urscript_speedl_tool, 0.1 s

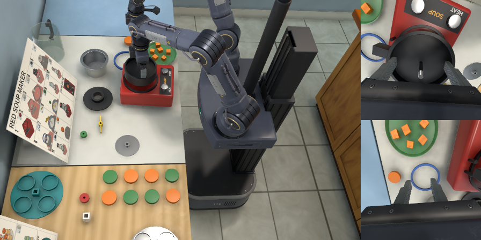R -96 1156 1202, 0 100 0, 15 0 -99, 41. L -64 1137 999, 0 100 0, 25 0 -97, 103. Base. Camera 2168, 7 83 55, 100 -9 0

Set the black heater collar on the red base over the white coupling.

speedl(in_tool([0.000, 0.000, 0.000, 0.00, 0.00, 0.00]), a=5) # right
rq_move(161) # right
speedl(in_tool([0.000, 0.002, 0.030, 0.00, 0.00, 0.00]), a=5) # left
rq_move(4) # left
set_base([0.000, 0.000, 0.00])
